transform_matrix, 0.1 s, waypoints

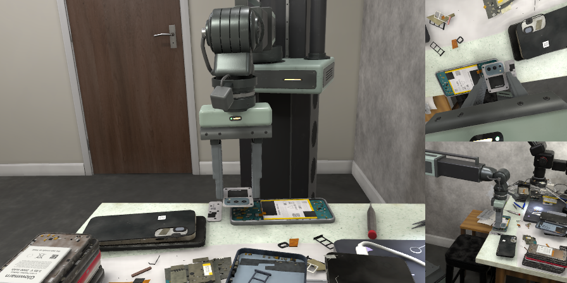R 752 180 43, 0 0 -100, 38 -93 0, 49. Camera 1273 392 303, -86 -42 -29, -42 91 -5
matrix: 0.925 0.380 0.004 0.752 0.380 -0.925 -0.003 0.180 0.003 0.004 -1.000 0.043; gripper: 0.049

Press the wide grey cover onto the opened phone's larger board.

matrix: 0.925 0.380 -0.003 0.749 0.380 -0.925 0.003 0.193 -0.002 -0.004 -1.000 0.043; gripper: 0.041
